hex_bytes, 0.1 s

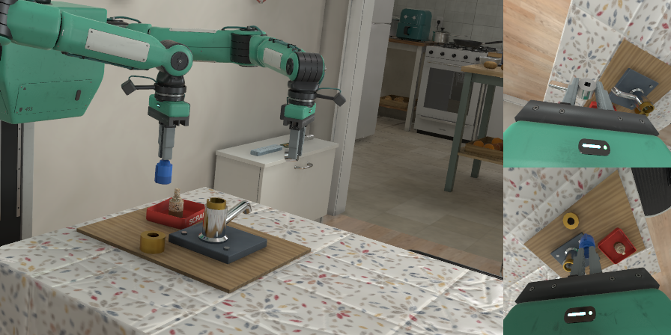R -152 383 1471, -1 100 1, -53 -1 85, 9. L 147 394 1639, 0 100 0, -35 1 -94, 33. Base. Camera 595, 3 26 97, 100 -10 0

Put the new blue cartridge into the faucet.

77A7B48018047FD97AFFF8027FC801800800800FFF800800800
